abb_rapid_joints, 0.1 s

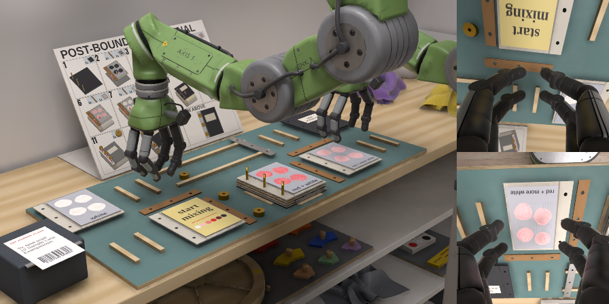R joints 2 -30 52 84 130 134 38, 397 -210 85, 0 0 -100, 0 100 0, 75, tips 19 -46 147, 18 46 147, -18 46 147, -18 -46 147. L joints 4 -10 56 56 45 -127 -44, 502 225 90, 0 0 -100, -8 100 0, 18, tips 18 17 147, 18 -17 147, -18 -18 146, -18 18 146. Torso joints 769. Base. Camera -495 939 626, 69 -62 -38, -67 -74 -2
T_ROB_R: MoveAbsJ [2.1,-30.0,51.9,84.2,129.9,134.4,38.1], vmax, fine, tool0;
T_ROB_R: g_MoveTo 75.4;
T_ROB_R: Set_thumb [18.6,-45.7,146.9];
T_ROB_R: Set_index [18.4,45.7,146.8];
T_ROB_R: Set_middle [-18.4,45.6,146.5];
T_ROB_R: Set_ring [-18.4,-46.0,147.0];
T_ROB_L: MoveAbsJ [3.7,-10.4,55.9,55.9,44.8,-126.6,-44.3], vmax, fine, tool0;
T_ROB_L: g_MoveTo 18.0;
T_ROB_L: Set_thumb [18.3,17.0,146.5];
T_ROB_L: Set_index [18.4,-17.0,146.8];
T_ROB_L: Set_middle [-18.4,-17.8,146.3];
T_ROB_L: Set_ring [-18.4,17.8,146.3];
Set_torso [768.5];
Set_base [0.0,0.0,0.0];

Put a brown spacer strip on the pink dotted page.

T_ROB_R: g_MoveTo 76.5;
T_ROB_R: Set_thumb [18.6,-46.5,146.9];
T_ROB_R: Set_index [18.4,46.5,146.7];
T_ROB_R: Set_ring [-18.4,-46.4,147.0];
T_ROB_L: MoveAbsJ [2.7,-11.8,59.4,52.6,43.6,-124.6,-22.0], vmax, fine, tool0;
T_ROB_L: g_MoveTo 17.6;
T_ROB_L: Set_middle [-18.4,-17.4,146.6];
T_ROB_L: Set_ring [-18.4,17.6,146.6];
Set_base [0.0,-0.2,0.0];
